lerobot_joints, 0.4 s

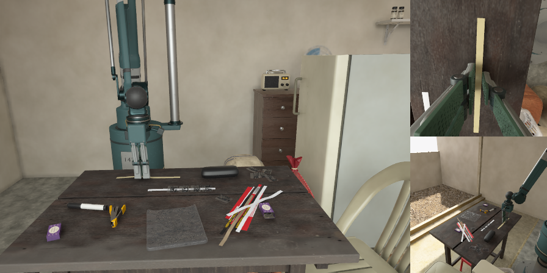R joints -15 20 160 0 90 105, 500 126 26, 0 0 -100, -100 0 0, 14. Torso joints 88. Camera 1593 365 474, -96 2 -27, 2 100 -2
{"j1.pos": -15.0, "j2.pos": 19.8, "j3.pos": 160.1, "j4.pos": 0.0, "j5.pos": 90.0, "j6.pos": 104.7, "grip.pos": 9, "t1.pos": 87.8}

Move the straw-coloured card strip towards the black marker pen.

{"j1.pos": -15.0, "j2.pos": 19.8, "j3.pos": 160.1, "j4.pos": 0.0, "j5.pos": 90.1, "j6.pos": 104.7, "grip.pos": 18, "t1.pos": 87.8}
